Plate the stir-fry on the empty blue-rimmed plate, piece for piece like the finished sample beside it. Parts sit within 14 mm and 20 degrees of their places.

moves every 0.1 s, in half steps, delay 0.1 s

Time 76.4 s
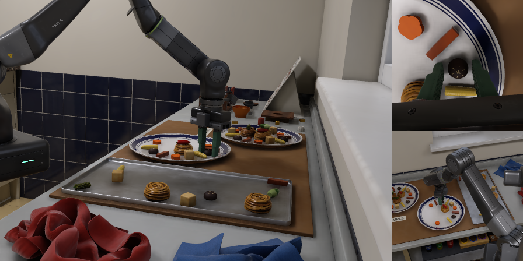C512 R515582546500600499575500434038e448459542

hold
R498478498
R496458496
R490440479500504498500
R481436455500508500529
R471452422502512500500
R462476397502514500500
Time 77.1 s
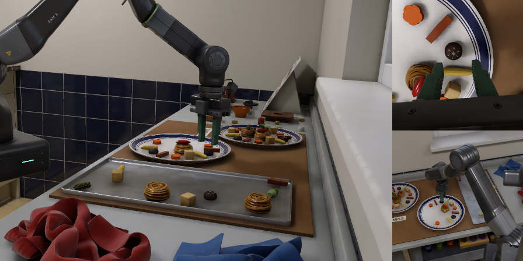C512 R513571541500600499573499432038e443452538

R457492384500514500500
R455498382500514500500
R455500382500514500500
R455498382498514500500
R455498384498514500500
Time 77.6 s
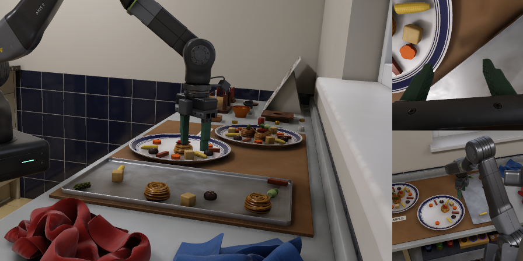C512 R503569511500600501564500423067e437445522

R455498384500514500500
R455500382500514500500
R455500384500514500500
R457500388498514500500
R460502399498512500500
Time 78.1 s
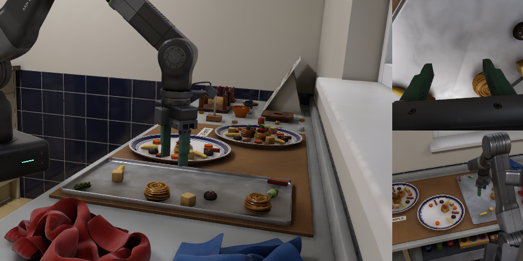C512 R491569479501600501553501415067e433442505

R470512426500510500500
R483522456500508500500
R492516481
R496504496
hold
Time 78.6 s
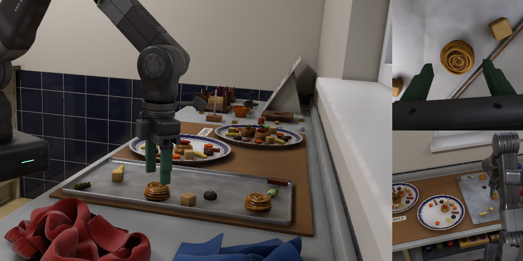C512 R485572462501600501546501411067e433444495

hold
hold
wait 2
R500500502
hold
hold
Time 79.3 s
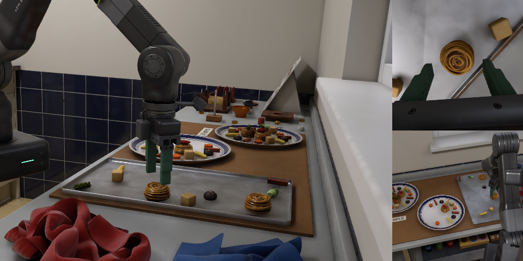C512 R485572462501600501546500411067e433444495

hold
R496512500
R496526500498500502500
R498534500
R498534502500500500496
R498528500500500500500
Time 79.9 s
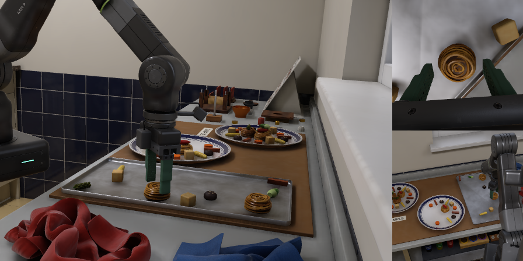C512 R485577462500600500546500411067e436447495

R498520500
R498510500
R498502502500500500496
R498500500
R498500500500500500496
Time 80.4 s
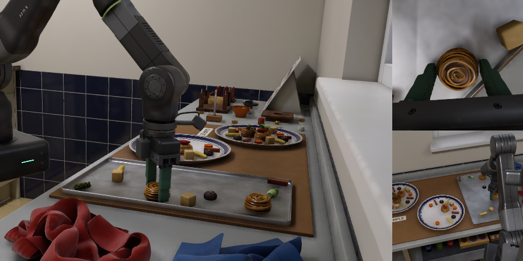C512 R485582462499600500546500411059e439450494

hold
R498498500500500498496
hold
R498498500500500500500
R498498502500500500496
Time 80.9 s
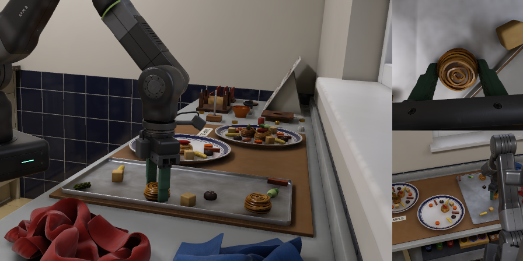C512 R485582462500600500546500411054e439450494

R498496502
R498480502
R499460506500502500496
R499442526500508500500
R498436554500512500500
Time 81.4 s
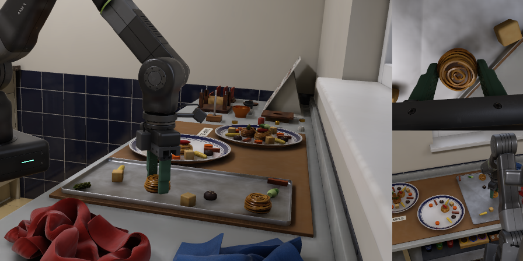C512 R485577463500600500545500411052e437447495

R498446584500514500500
R499466609500516500500
R500484619500518500500
R500492621502518500500
R500498621502518500500
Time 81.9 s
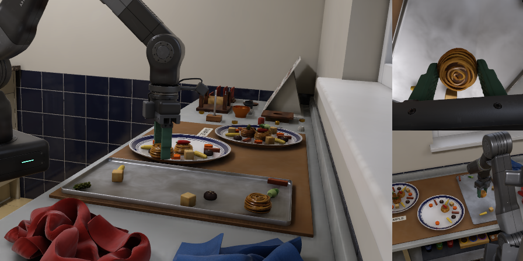C512 R485567489500600499531499405052e429438510

R500498621500518500500
R500498623500518500500
R500500623502518500500
R500500621502516498500
R500500621502516498500
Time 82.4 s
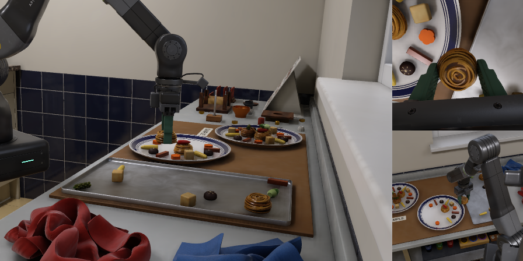C512 R486567522499600499514499401052e427437527

R498498621502518500500
R498500619502518500500
R499510609502516500500
R499526591502514500500
R500542552500510500500
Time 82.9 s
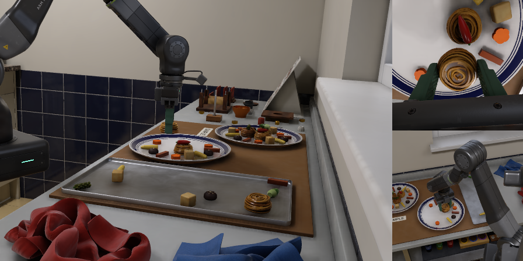C512 R486569553500600499499499400052e425439543

R500552516
R500548498
R498538498
R498524498
R498516498500500498513
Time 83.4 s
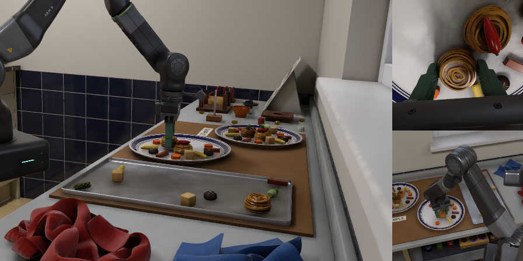C512 R486581558499600499496499400052e432446549

hold
R498502500
hold
hold
hold
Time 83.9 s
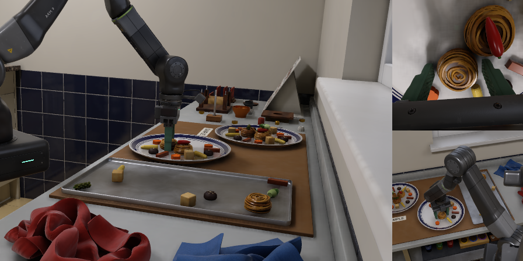C512 R486582558500600499496499400065e433448550

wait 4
R498498498
hold
R498498498
hold
hold
R498478498
R496456496
R491440475
R482438448500498500467
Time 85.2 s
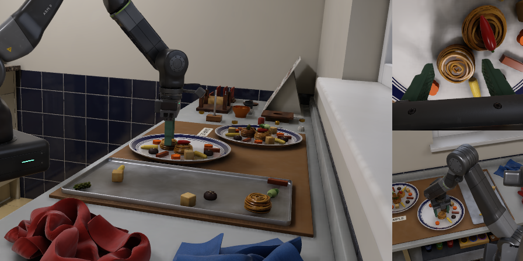C512 R485576557500600499496499400065e430445548

R470454416
R461478391
R458494380500498502500
R458498378
R458500378500498500500
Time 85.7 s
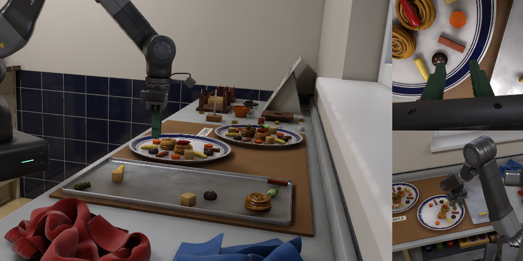C512 R478568534500600500497500400032e422435534

R456500378500498500500
R456500378500498500500
R456500378
R459500382498498500500
R462502393
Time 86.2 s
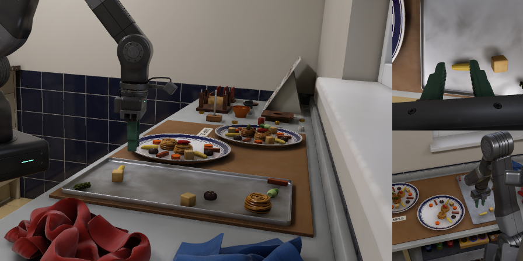C512 R467568501500600501499501400032e419432517

R471514420498498500500
R482522452
R492518479
R497506494
hold
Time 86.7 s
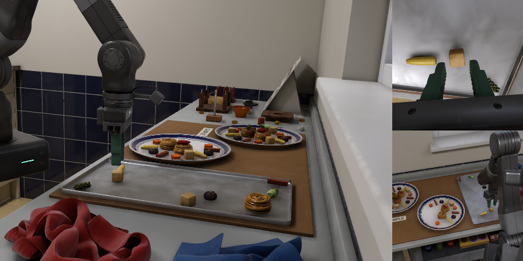C512 R460572483500600500500500400032e420433507

hold
R500498500
R500500500
R500512502500498500500
R498524502
R498530502500498500500
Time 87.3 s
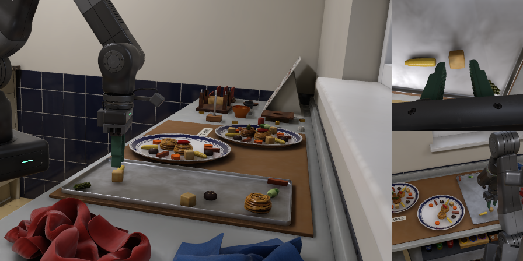C512 R461573483500600500501500400032e421434507

R498530500500498500497
R498526500
R498518500
R498508502500500500496
R498502500
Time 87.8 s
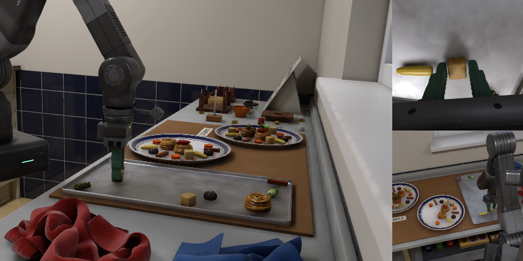C512 R460581483499600500502500400028e428438506

R500500500500500500497
hold
R498498500500500500497
hold
hold
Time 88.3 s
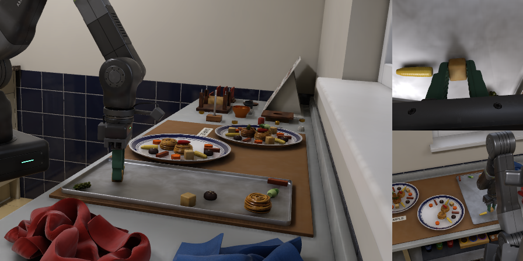C512 R461581483499600500502500400023e428438506

R498500502500500498497
R498490502
R498470502500496500500
R502452518500484500500
R506444549500468500500
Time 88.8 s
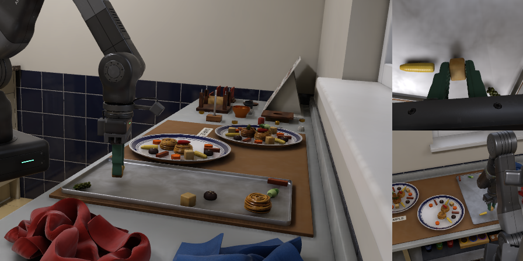C512 R461577484500600500505500400021e426437506

R510454584500456500500
R513472608500450500500
R516488619500446500500
R518496623500444500500
R520500625500444498500
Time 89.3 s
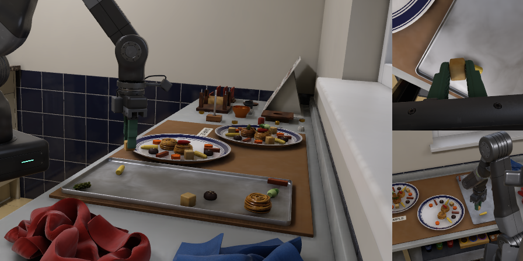C512 R464568509500600499547500412021e417431520

R520500625502446498500
R518500623502446500500
R518500623502444500500
R518502621500444500500
R518502619500446500500
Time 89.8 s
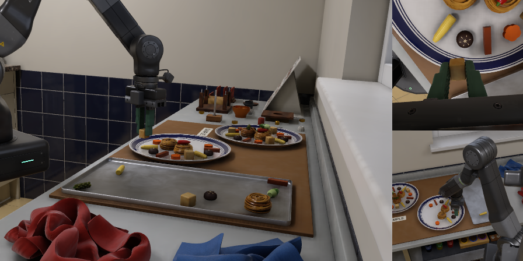C512 R470568543500600499584499446021e417433537

R515516598502456500500
R509536561502468498500
R505546527502482498500
R501542508
R500532500
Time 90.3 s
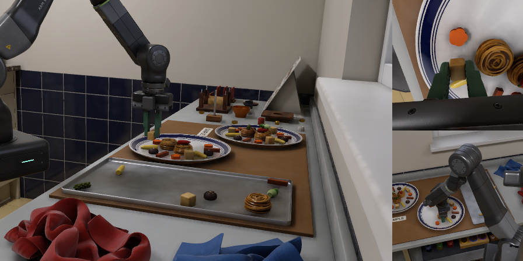C512 R473576561501600500597499475021e422439550

R498522498
R498512498500500500512
hold
hold
hold
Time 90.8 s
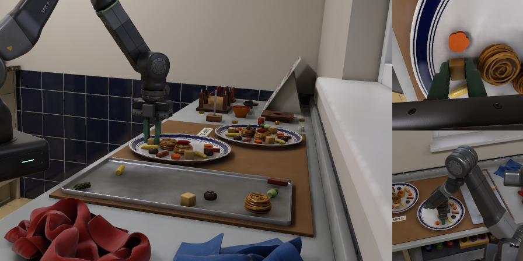C512 R473580561501600500597499475026e425442552

hold
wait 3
R498480498
R497460494500500500490
R492448467500496500500
R486450434500494500500
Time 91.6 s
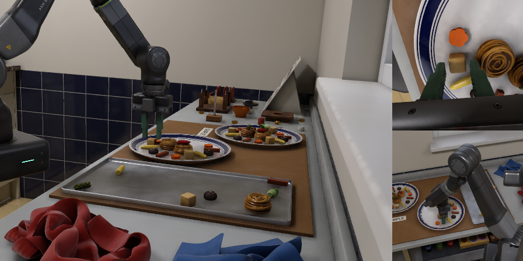C512 R472575560501600500597499475033e422440550

R481468403500492500500
R477488387500492502500
R474498378500492502500
R474498376500490500500
R472500376500490500500
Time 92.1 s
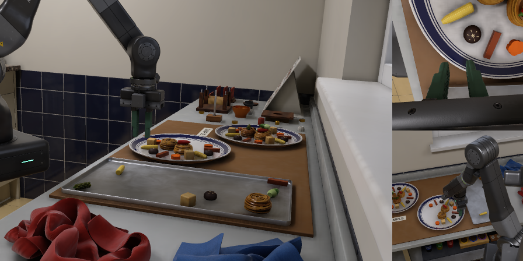C512 R467569532500600501598500482023e417433535

R474500378498492500500
R476500382498492500500
R476502393498492500500
R481510419498494500500
R490516448498496500500
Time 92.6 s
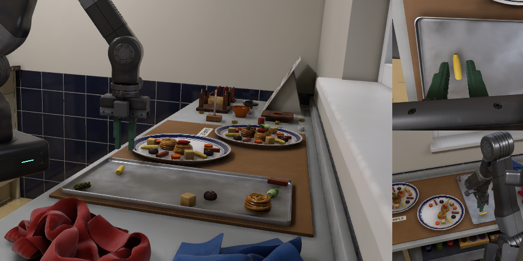C512 R460570502500600501599500490023e417431519

R495512477
R497504494
hold
hold
hold
R500514500500498500500
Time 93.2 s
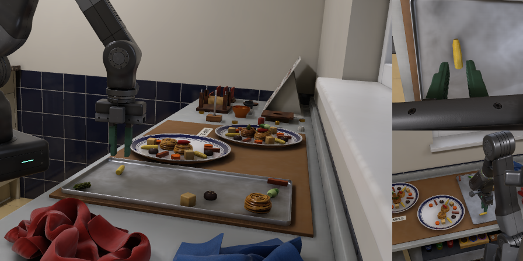C512 R460572497500600500600500491023e419432515

R500528500
R500538500500498500500
R498538502500498500497
R498530502
R498518500
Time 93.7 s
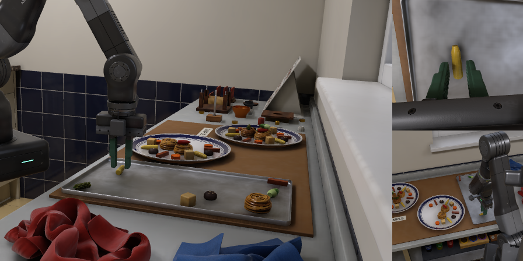C512 R460579498500600500600500493023e426436515

R498510500500500500496
R498504500
R498502500500500500497
hold
R498498500500500500497
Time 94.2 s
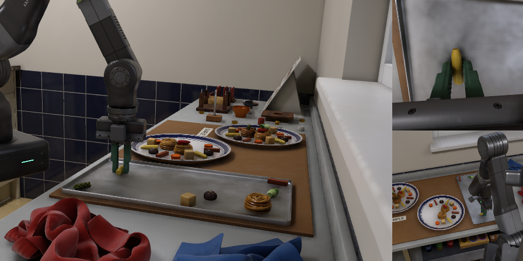C512 R460583498499600500600501493016e429438515

hold
hold
hold
R498478500500502498500
R501456506
R515440530500504500500
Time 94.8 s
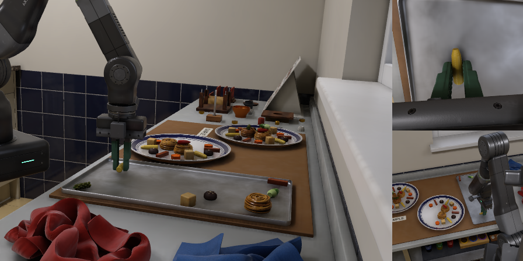C512 R460579498500600500600500492014e428437515

R531436560500508500500
R546450588500510500500
R554472607500510500500
R561488614500512500500
R561496616502512500500
